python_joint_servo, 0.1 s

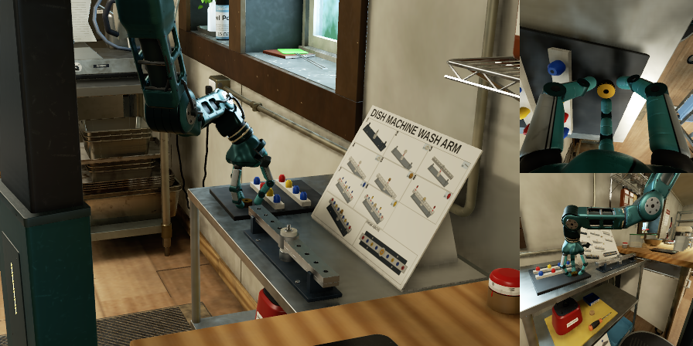R joints -41 17 71 -39 -77 -102, 437 219 29, 0 0 -100, -85 53 0, 37, tips 0 -27 152, 23 13 152, -23 13 152. Torso joints 836. Base. Camera -443 -1240 621, 51 81 -29, 85 -53 1
arm.servo_j([-0.712, 0.290, 1.247, -0.679, -1.350, -1.786])
arm.gripper.move(0.037)
arm.move_thumb(0.000, -0.027, 0.152)
arm.move_index(0.023, 0.013, 0.152)
arm.move_middle(-0.023, 0.013, 0.152)
torso.move(0.836)
base.move(0.000, 0.000, 0.000)

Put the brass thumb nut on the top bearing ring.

arm.servo_j([-0.713, 0.291, 1.246, -0.679, -1.350, -1.785])
arm.gripper.move(0.035)
arm.move_thumb(0.000, -0.024, 0.152)
arm.move_index(0.021, 0.012, 0.152)
arm.move_middle(-0.021, 0.012, 0.152)
